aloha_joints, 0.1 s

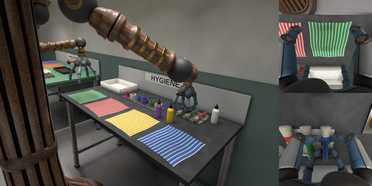R joints 39 58 -84 67 58 -83 -15, 781 -289 34, 0 0 -100, 72 69 0, 60, tips 0 -40 179, 40 0 179, 0 40 179, -40 0 179. L joints 101 63 -103 131 61 -99 -14, 420 451 168, 0 0 -100, -71 71 0, 195, tips 0 110 179, 110 0 179, 0 -110 179, -110 0 179. Torso joints 463. Base. Camera -211 -835 529, 67 67 -33, 71 -70 2
[1.757, 1.095, -1.793, 2.295, 1.070, -1.725, -0.236, 1.00, 0.000, 0.110, 0.179, 0.110, 0.000, 0.179, 0.000, -0.110, 0.179, -0.110, 0.000, 0.179, 0.687, 1.018, -1.465, 1.177, 1.020, -1.450, -0.269, 0.31, 0.000, -0.040, 0.179, 0.040, 0.000, 0.179, 0.000, 0.040, 0.179, -0.040, 0.000, 0.179, 0.463, 0.000, 0.000, 0.000]

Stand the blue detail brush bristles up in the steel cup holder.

[1.757, 1.095, -1.793, 2.295, 1.070, -1.725, -0.236, 1.00, 0.000, 0.110, 0.179, 0.110, 0.000, 0.179, 0.000, -0.110, 0.179, -0.110, 0.000, 0.179, 0.687, 1.018, -1.465, 1.178, 1.020, -1.450, -0.269, 0.25, 0.000, -0.033, 0.179, 0.035, 0.000, 0.179, 0.000, 0.035, 0.179, -0.034, 0.000, 0.179, 0.463, 0.000, 0.000, 0.000]
